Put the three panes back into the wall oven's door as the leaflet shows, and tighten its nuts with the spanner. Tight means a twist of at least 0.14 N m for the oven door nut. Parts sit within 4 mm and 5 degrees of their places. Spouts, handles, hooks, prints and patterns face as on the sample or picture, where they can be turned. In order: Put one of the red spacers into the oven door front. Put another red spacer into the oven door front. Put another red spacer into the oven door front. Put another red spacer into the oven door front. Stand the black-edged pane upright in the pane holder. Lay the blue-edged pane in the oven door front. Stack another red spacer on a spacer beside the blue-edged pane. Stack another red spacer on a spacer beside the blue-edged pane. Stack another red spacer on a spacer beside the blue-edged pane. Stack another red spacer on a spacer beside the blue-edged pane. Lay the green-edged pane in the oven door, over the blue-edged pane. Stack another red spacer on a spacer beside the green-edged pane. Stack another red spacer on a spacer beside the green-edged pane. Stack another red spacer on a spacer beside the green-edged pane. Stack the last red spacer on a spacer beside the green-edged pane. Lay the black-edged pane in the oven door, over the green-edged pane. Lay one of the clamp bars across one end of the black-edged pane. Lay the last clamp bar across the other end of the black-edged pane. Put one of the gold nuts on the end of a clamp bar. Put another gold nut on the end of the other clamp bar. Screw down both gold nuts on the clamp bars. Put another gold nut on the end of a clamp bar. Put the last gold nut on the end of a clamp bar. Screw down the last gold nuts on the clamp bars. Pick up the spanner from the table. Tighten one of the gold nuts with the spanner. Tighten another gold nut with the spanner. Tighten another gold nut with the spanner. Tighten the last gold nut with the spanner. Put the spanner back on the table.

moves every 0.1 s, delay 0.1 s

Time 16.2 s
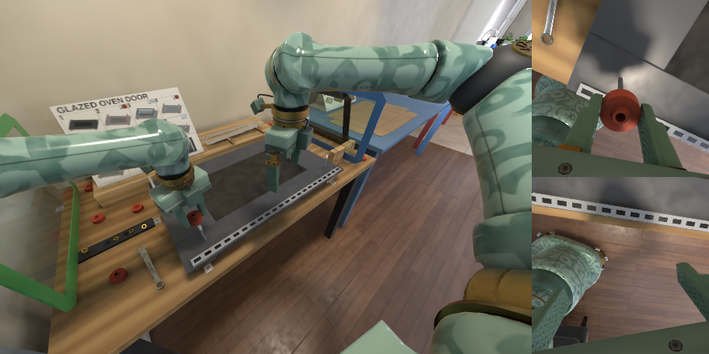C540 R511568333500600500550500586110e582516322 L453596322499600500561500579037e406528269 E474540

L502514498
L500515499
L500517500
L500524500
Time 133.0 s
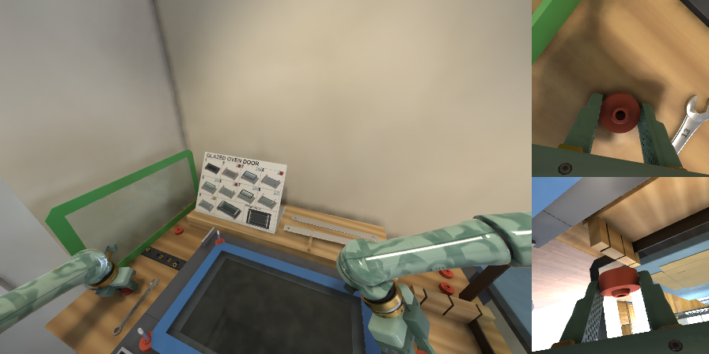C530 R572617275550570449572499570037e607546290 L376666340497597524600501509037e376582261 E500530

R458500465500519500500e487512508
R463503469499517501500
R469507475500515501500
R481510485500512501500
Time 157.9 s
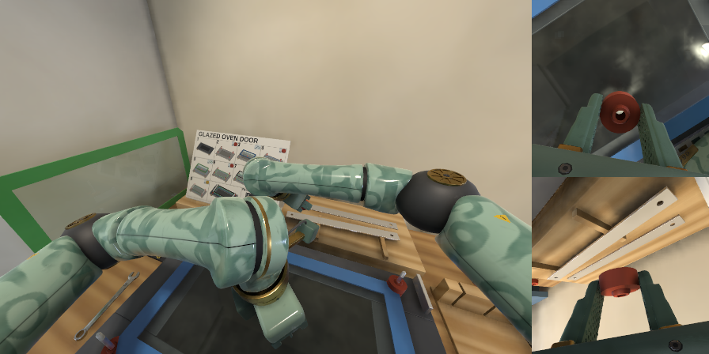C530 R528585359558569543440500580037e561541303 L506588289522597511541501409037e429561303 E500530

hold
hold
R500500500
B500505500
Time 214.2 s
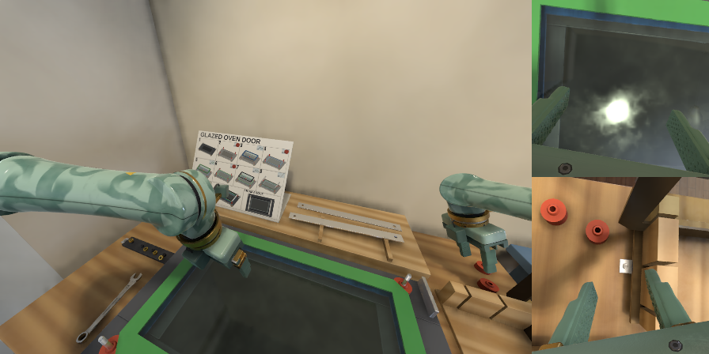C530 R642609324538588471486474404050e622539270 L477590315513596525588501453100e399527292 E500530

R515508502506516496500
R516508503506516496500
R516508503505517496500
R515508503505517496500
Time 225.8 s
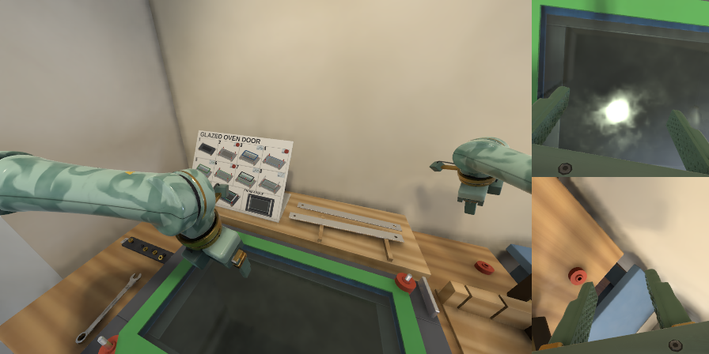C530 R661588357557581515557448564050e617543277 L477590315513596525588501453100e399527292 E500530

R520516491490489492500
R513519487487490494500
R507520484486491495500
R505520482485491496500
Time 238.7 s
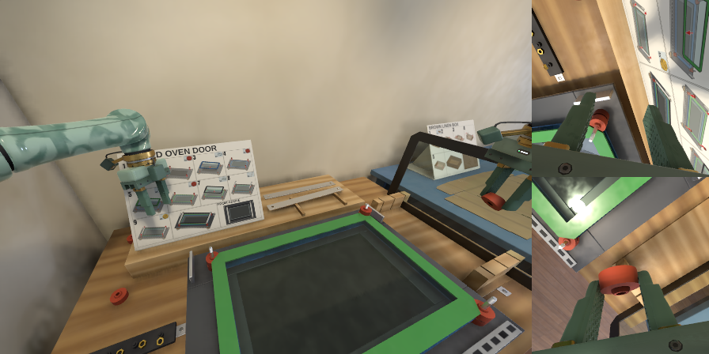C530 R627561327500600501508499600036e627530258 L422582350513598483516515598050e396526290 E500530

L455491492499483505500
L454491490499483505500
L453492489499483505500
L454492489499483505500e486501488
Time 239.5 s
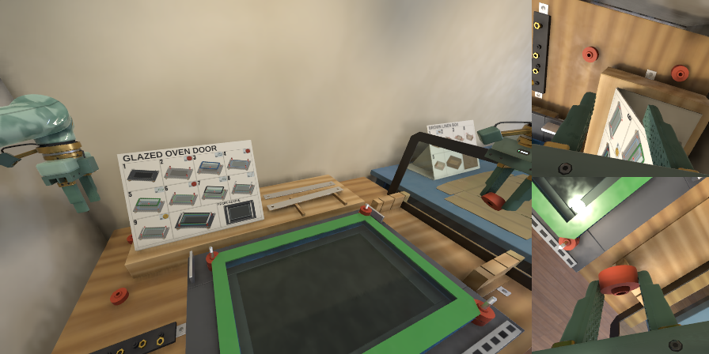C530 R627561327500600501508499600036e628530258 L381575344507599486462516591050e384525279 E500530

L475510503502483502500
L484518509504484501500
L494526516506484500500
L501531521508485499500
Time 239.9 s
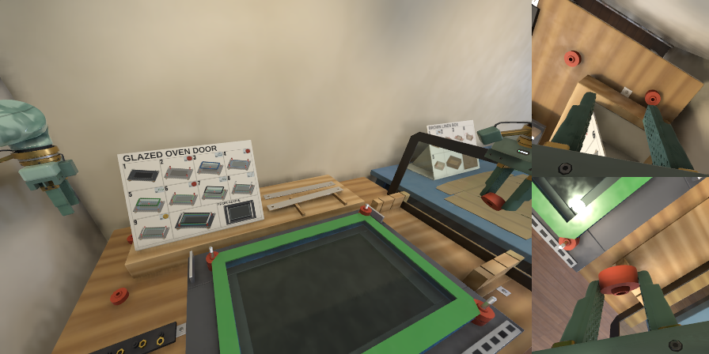C530 R627561327500600501508499600036e628530258 L370579345507599491439512578050e383528280 E500530

L505535523509485498500
L506537524510484498500
L506537525510484498500
L506536525510485498500
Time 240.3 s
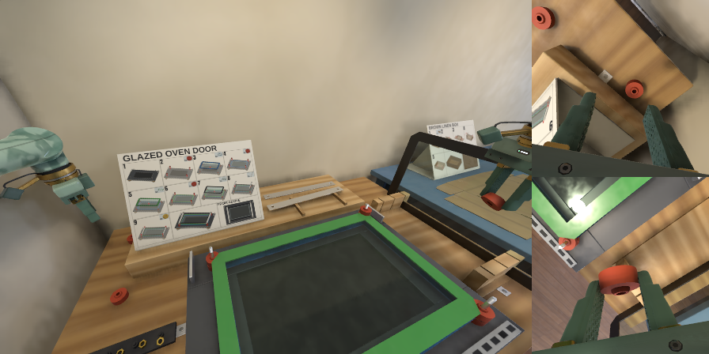C530 R627561327500600501508499600036e628530258 L371594354510599505422505562050e383535282 E500530

L507536524510485498500
L507537524510485498500
L505537520508488498500
L504537516507491498500
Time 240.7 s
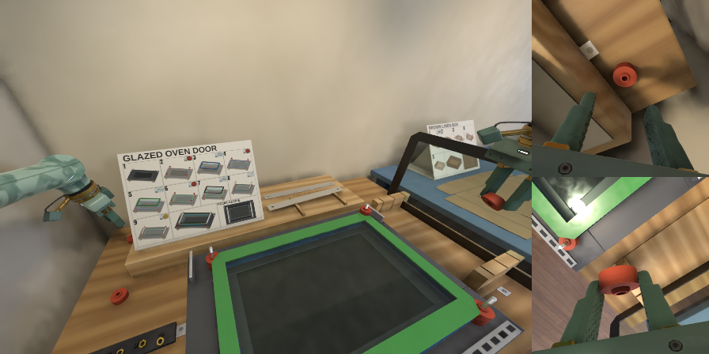C530 R627561327500600501508499600036e628530258 L373610365510597521410500543050e385544284 E500530

L503529509505494499500
L502519503
L501509501
L501503500
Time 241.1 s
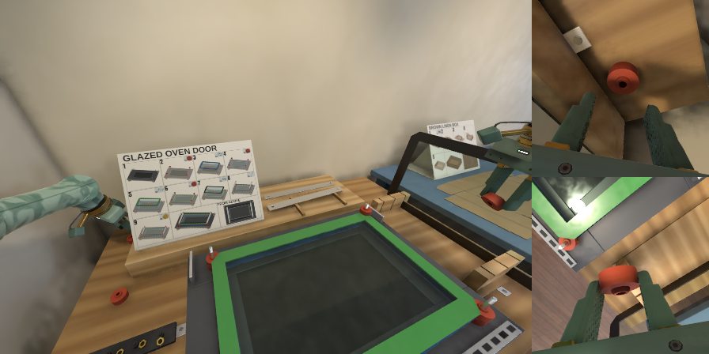C530 R627561327500600501508499600036e628530258 L374623369509596528406499534050e388551287 E500530

hold
hold
hold
hold
L500506500
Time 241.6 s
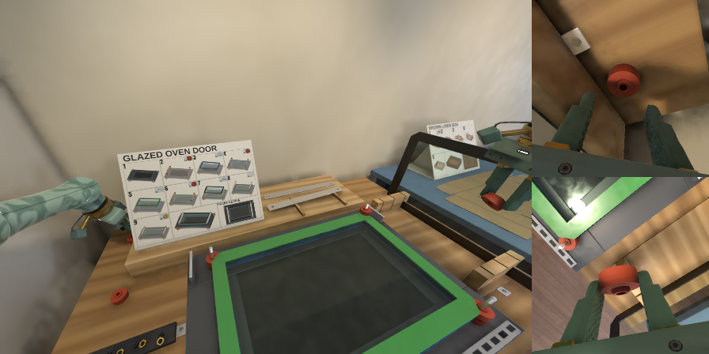C530 R627561327500600501508499600036e628530258 L374624369509595528406499534050e388552287 E500530

L499513500
L499517499
L499518499
L500516499
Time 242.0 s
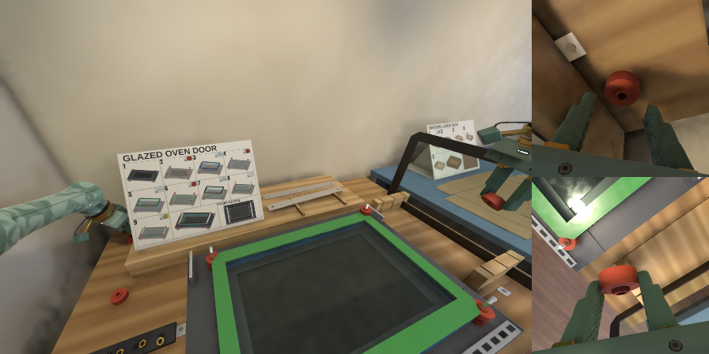C530 R627561327500600501508499600036e628530258 L374629369509595528406499534050e390556288 E500530

L500513499
L500507500
hold
hold
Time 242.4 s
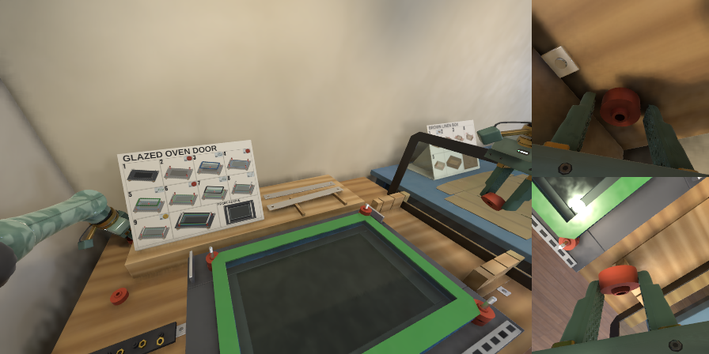C530 R627561327500600501508499600036e628530258 L374635369509596528406499534050e393560289 E500530

L500499499500500500495
hold
L500499499500500500495
hold
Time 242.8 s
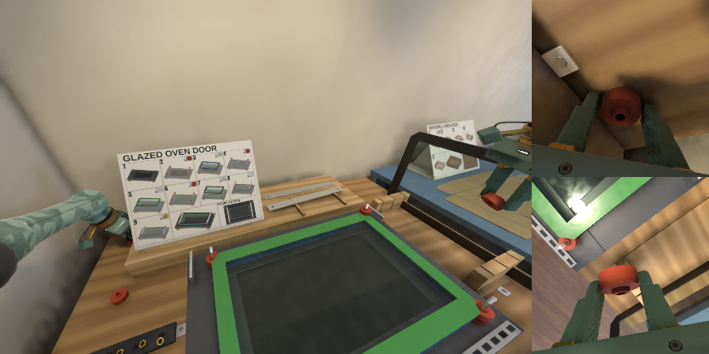C530 R627561327500600501508499600036e628530258 L374635369509596528406499534045e393560289 E500530

L499499500500500500495
hold
L500500499500500500495
hold
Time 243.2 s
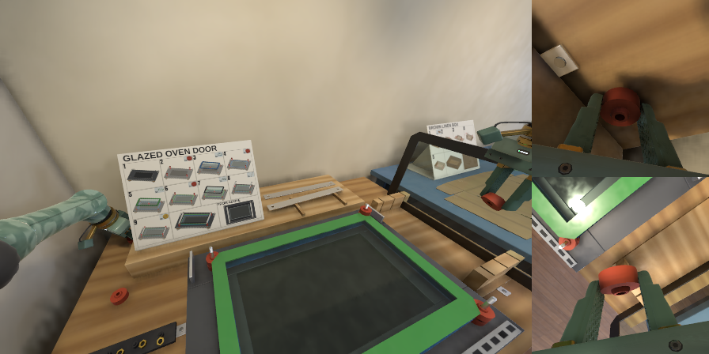C530 R627561327500600501508499600036e628530258 L374635369509596528406499534037e393561290 E500530

hold
L500499500
hold
hold
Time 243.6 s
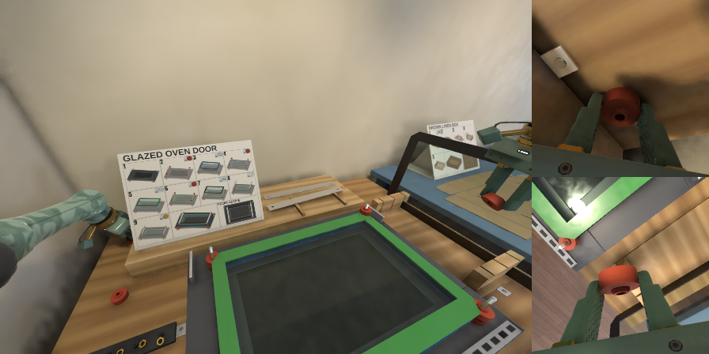C530 R627561327500600501508499600036e628530258 L374635369509596528406499534036e393560289 E500530

hold
L500491500
L500481500
L497469503502500500500
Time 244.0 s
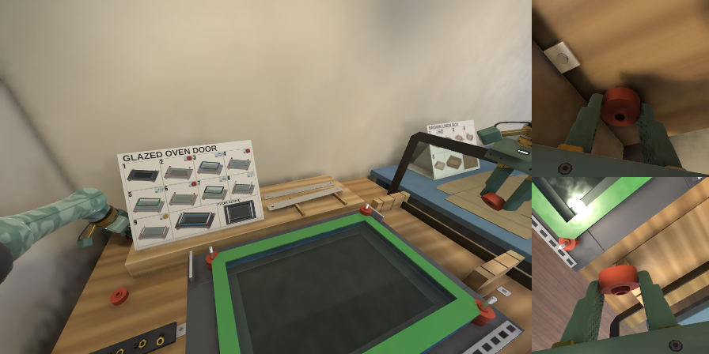C530 R627561327500600501508499600036e628530258 L374632369509596528406499534036e393559289 E500530

L493460507505500499500
L491454510507500499500
L489451512508500500500e492476494
L489449512508500500500
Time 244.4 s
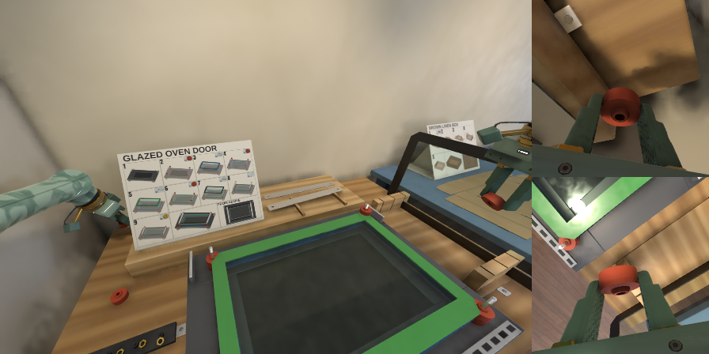C530 R627561327500600501508499600036e628530258 L371614373510593536406497534036e387551286 E500530

L491449510507502500500
L496453503503504500500
L501457495499507500500
L508469487493510501500
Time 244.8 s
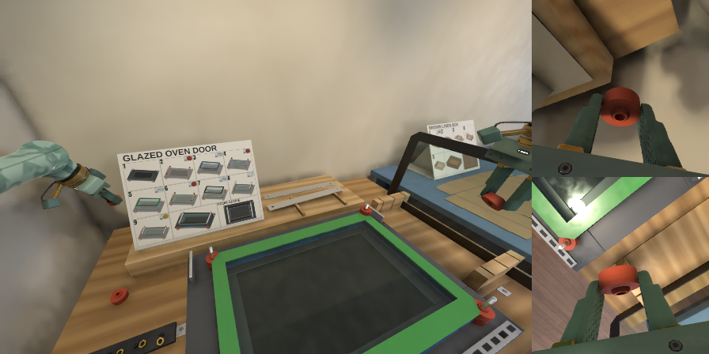C530 R627561327500600501508499600036e628530258 L368593376512590542408495538036e386541285 E500530

L513479481489511501500
L515484478487512501500
L516486477487513501500
L516487476486513501500
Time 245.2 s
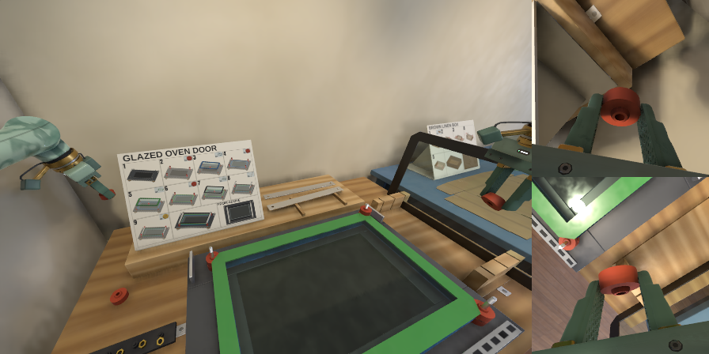C530 R627561327500600501508499600036e628530258 L373583368516596525416501554036e387535286 E500530

L516486476486513501500
L517486477487512501500
L518487478488512501500
L522490481491512502500e499489496
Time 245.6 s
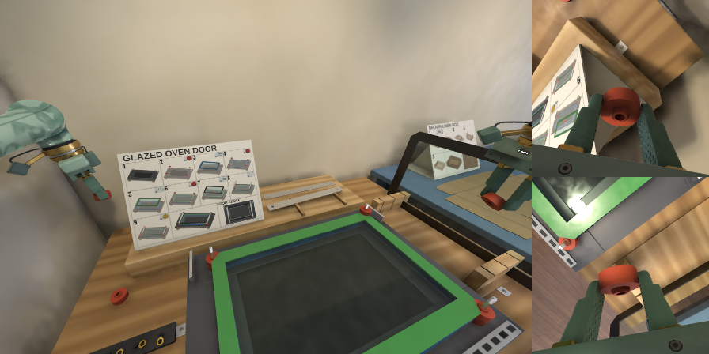C530 R627561327500600501508499600036e627530258 L380577358517598503427511567036e390531287 E500530

L529493486496511503500e492486491
L537497492502509503500e487486485
L544500497508508503500e488485483
L549504501512507503500e491484485
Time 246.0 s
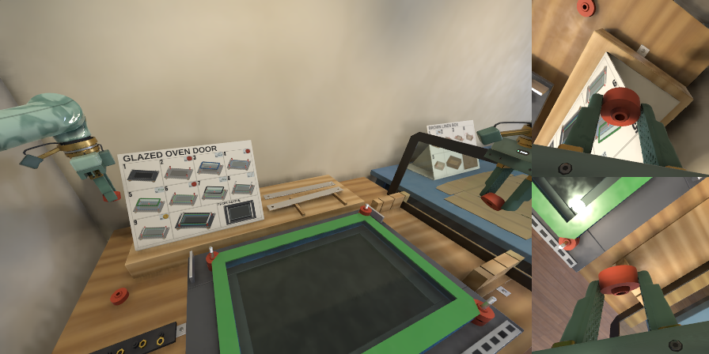C530 R627561327500600501508499600036e628530258 L394575354512599499438508578036e387526283 E500530

L551506504514506503500e498481490
L551506504514506502500e504479493
L552508502512507500500e509480498
L550512498507506497500e510487502
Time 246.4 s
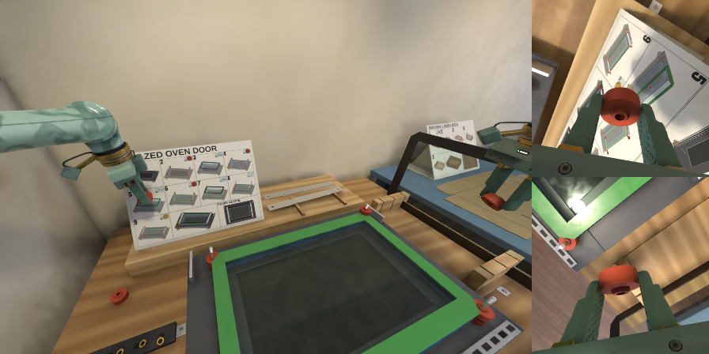C530 R627561327500600501508499600036e628530259 L416577355508598518446489583036e386517278 E500530

L546515494503505494500e508497506
L540517491499505491500e505504507
L533517490495505490500
L523514491495503491500
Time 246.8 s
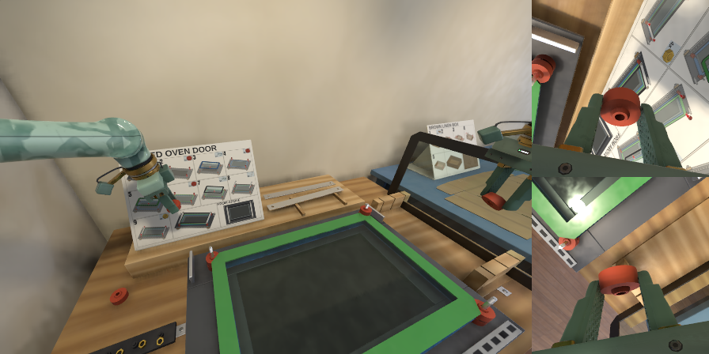C530 R627561327500600501508499600036e627530258 L435583353518596519452492587036e389515280 E500530

L515509493496502494500
L507504496498501497500
hold
hold
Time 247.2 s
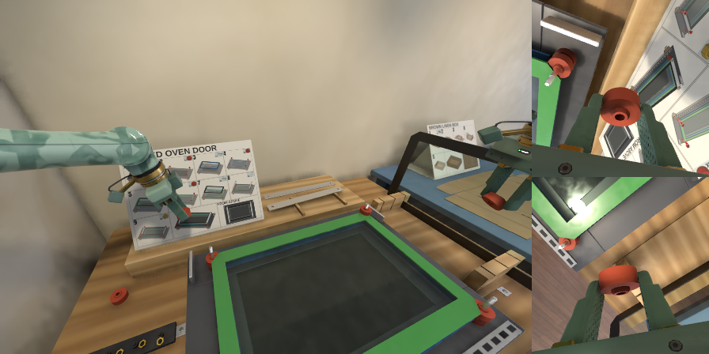C530 R627561327500600501508499600036e627530258 L440587350526596514454500589036e390518282 E500530

hold
B500498502
B500491507
B499481514
B499472522
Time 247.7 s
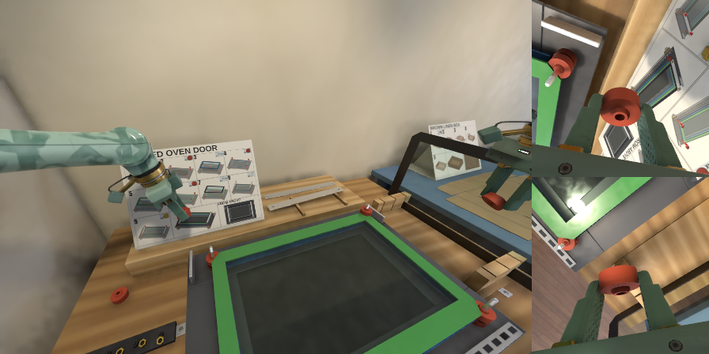C530 R627560327500600501508499600036e628530258 L441587350526596514454500589036e391518282 E500530

B499464528
B499457533
B499451537
B499448539
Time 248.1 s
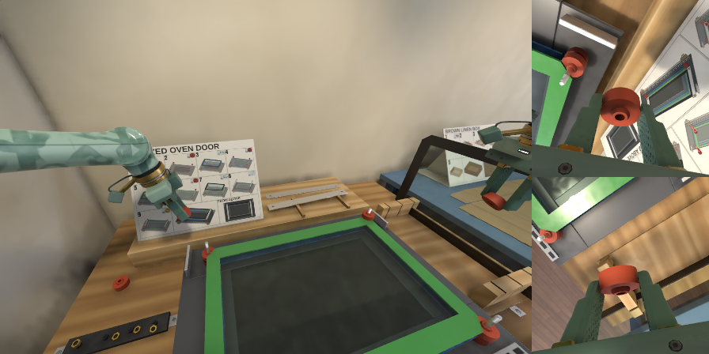C530 R627561327500600501508499600036e628530258 L440587350526596514454500589036e390518282 E500530

B499446541
B499447541
B499449540
B499452537
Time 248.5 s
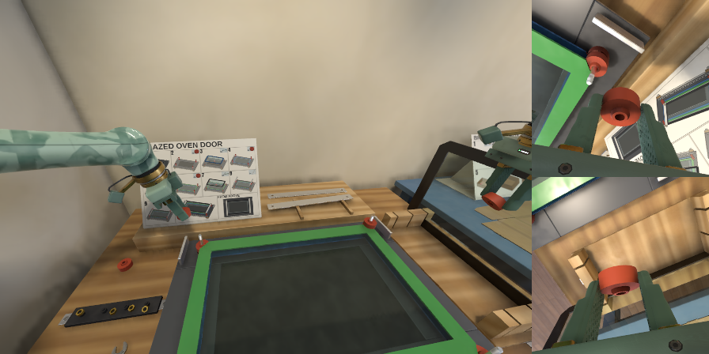C530 R627561327500600501508499600036e627530258 L440587350526596514454500589036e390518282 E500530

B499458533
B499466527
B499473520
B499483513
